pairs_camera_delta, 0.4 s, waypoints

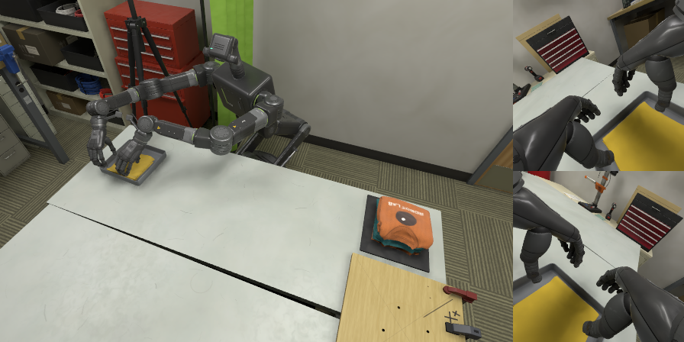R -657 -56 1319, 15 76 63, -15 65 -74, 69, tips 15 5 125, 21 89 126, 4 89 126, -13 90 121, -28 91 108. L -558 -24 1293, -23 64 74, 59 -51 63, 69, tips 15 -5 124, 21 -89 125, 4 -89 125, -13 -89 121, -28 -90 109. Base. Camera 1026, 2 -68 -73

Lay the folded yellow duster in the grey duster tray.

R: position x=-12 y=-54 z=-14 rotation rx=-1.6 ry=-0.8 rz=+4.2 grip=+1 thumb thumb_x=+0 thumb_y=-1 thumb_z=+0 index index_x=+0 index_y=+0 index_z=+0 middle middle_x=+0 middle_y=+0 middle_z=+0 ring ring_x=+0 ring_y=+1 ring_z=+0 little little_x=+0 little_y=+1 little_z=+0 | L: position x=+28 y=-40 z=-26 rotation rx=-3.8 ry=-0.7 rz=-2.8 grip=+1 thumb thumb_x=+0 thumb_y=+1 thumb_z=+0 index index_x=+0 index_y=+0 index_z=+0 middle middle_x=+0 middle_y=+0 middle_z=+0 ring ring_x=+0 ring_y=-1 ring_z=+0 little little_x=+0 little_y=-2 little_z=-1
